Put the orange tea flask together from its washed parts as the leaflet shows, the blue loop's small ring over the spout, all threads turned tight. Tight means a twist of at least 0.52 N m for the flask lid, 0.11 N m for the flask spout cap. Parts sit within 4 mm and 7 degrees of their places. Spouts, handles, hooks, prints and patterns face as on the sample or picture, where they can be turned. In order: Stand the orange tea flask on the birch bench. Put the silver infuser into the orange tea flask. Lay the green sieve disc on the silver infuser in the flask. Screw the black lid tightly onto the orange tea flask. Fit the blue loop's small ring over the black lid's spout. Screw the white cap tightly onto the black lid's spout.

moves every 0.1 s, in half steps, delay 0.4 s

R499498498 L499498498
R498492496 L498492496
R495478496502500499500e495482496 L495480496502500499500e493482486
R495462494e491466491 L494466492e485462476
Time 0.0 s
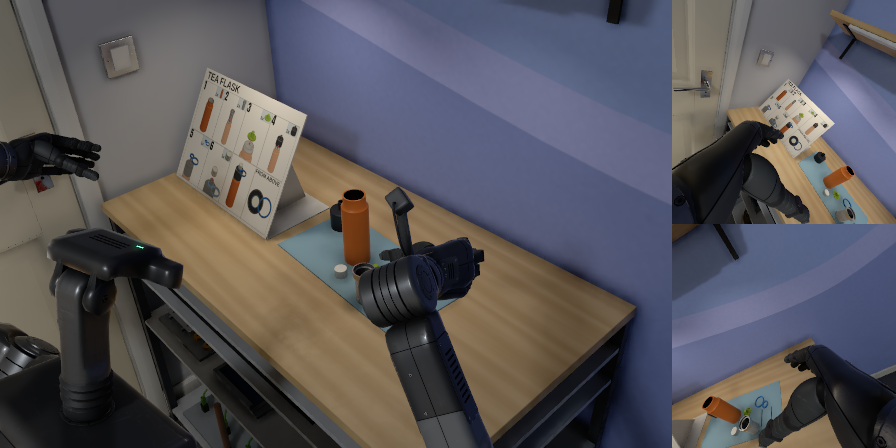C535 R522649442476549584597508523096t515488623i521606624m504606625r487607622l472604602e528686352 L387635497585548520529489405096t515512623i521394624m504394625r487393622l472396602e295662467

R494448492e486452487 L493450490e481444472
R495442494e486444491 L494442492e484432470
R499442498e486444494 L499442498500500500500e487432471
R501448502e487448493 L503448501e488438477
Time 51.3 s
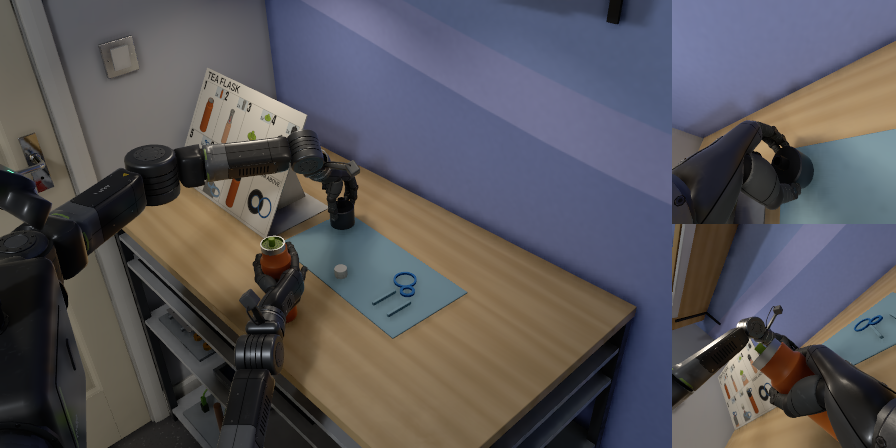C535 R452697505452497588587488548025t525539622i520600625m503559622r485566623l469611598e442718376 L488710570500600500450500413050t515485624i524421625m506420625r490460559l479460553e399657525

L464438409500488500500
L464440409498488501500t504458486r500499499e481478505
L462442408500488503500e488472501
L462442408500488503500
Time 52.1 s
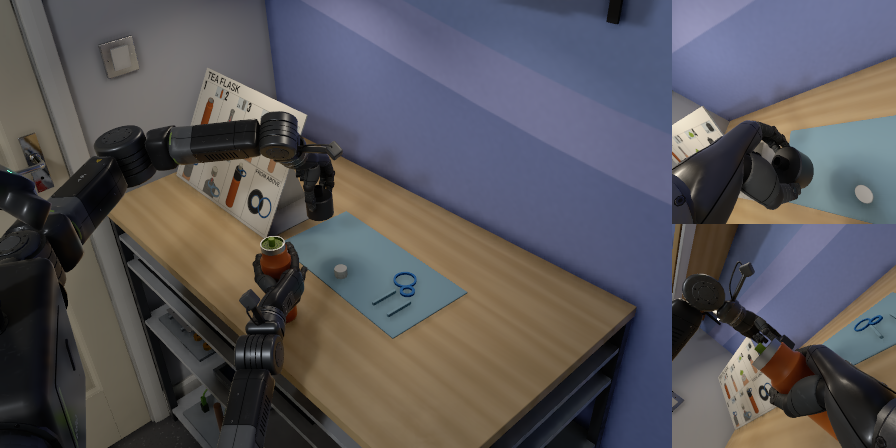C535 R452697505452497588587488548025t525539622i520600625m503559622r485565623l469611598e442718376 L476685540500600502463502407050t515485624i524421625m506420625r490458556l478458551e388647528

L463444405500488503500e517448487
L463444405501488502500e518432481
L463450405500488500500e512418476
L463462405498488501500e507408470
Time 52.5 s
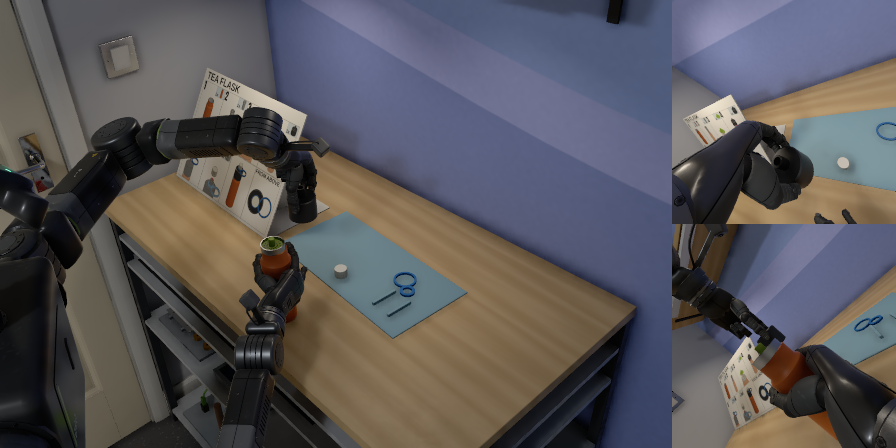C535 R452697505452497588587488548025t525539622i520600625m503559622r485565623l469611598e442718376 L468674523501600501471501404050t515485624i524421625m506420625r490458556l478458551e391643527

L469484423498490501500e504424472
L482514456e499456483
L493528485e498486494
Le496494498
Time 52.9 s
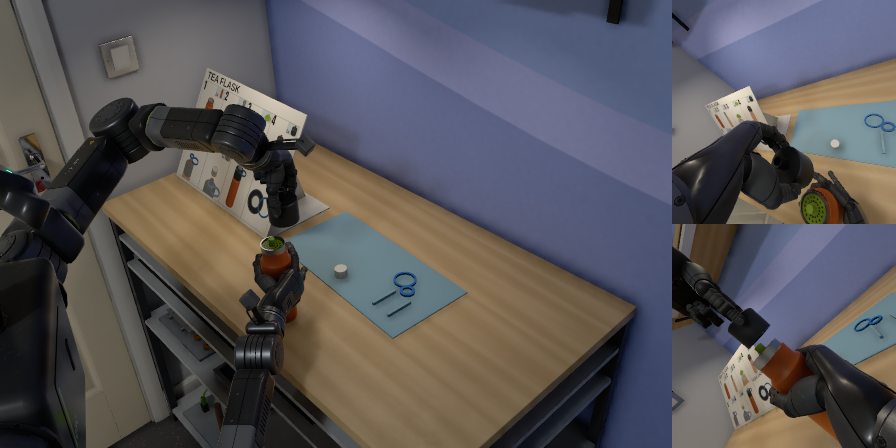C535 R452697505452497588587488548025t525539622i520600625m503559622r485565623l469611598e442718376 L461665505501600502479502402050t515485624i524421625m506420625r490458556l478458551e393628523

L502504499
hold
hold
hold
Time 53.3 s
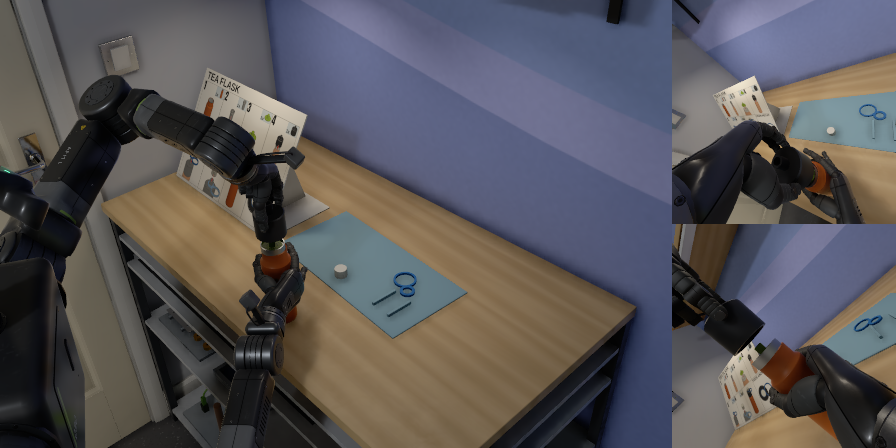C535 R452697505452497588587488548025t525539622i520600625m503559622r485565623l469611598e441718376 L458667497500600502483502402050t515485624i524421625m506420625r490458556l478458551e393622521

hold
hold
L498500497
L496504495e496496498
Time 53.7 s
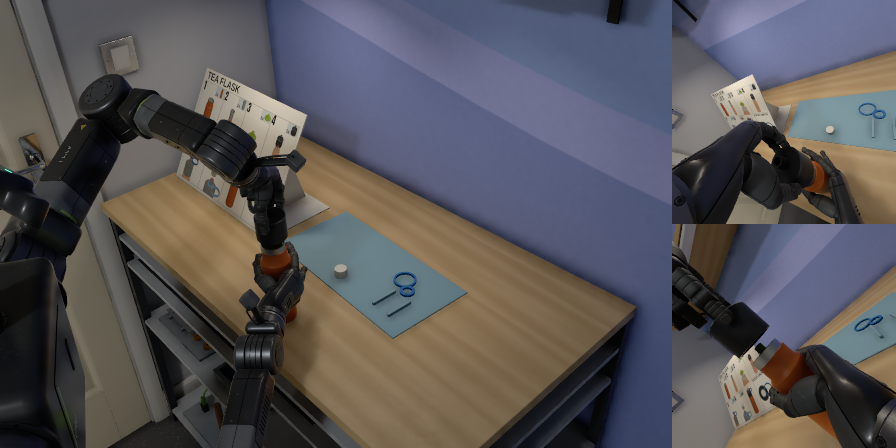C535 R452697505452497588587488548025t525539622i520600625m503559622r485565623l469611598e441718376 L458667497500600502483502402050t515485624i524421625m506420625r490458556l478458551e393622521

L496508495t505458485r500499499e496494498
L498508497e495490496
L500508497e496488495
L500508497e496490495
L500506497e498492497
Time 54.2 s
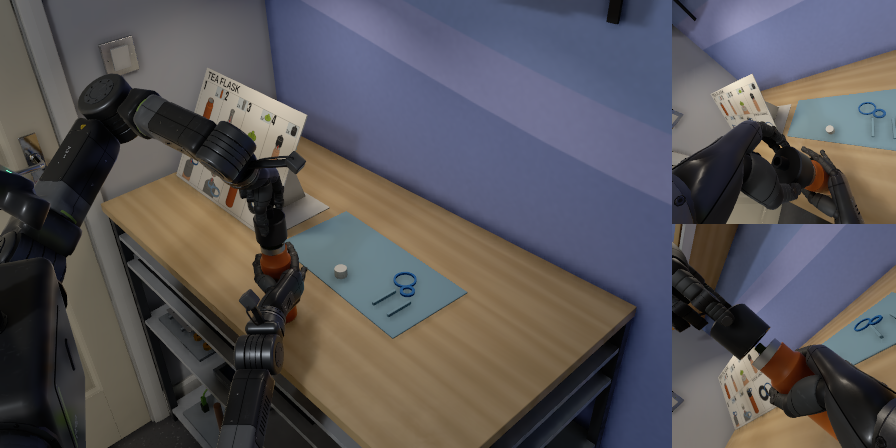C535 R452697505452497588587488548025t525539622i520600625m503559622r485565623l469611598e442718376 L458668497500600502483502402050t515485624i524421625m506420625r490458556l478458551e393621520

L499508498e498494497
L499508498e499498498
L500508497
L500506497
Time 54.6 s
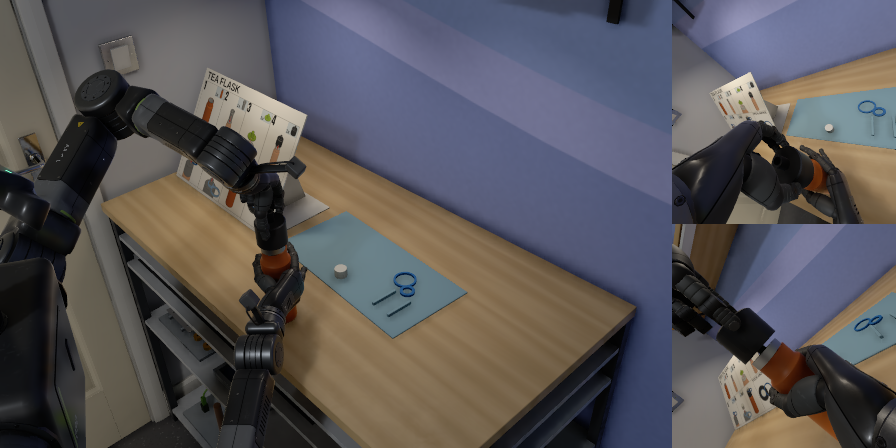C535 R452697505452497588587488548025t525539622i520600625m503559622r485565623l469611598e442718376 L458671497500600501483501402049t516485624i524421625m506420625r490457556l478458551e392619520

L500508497
L499508498
L499508498
L499508498
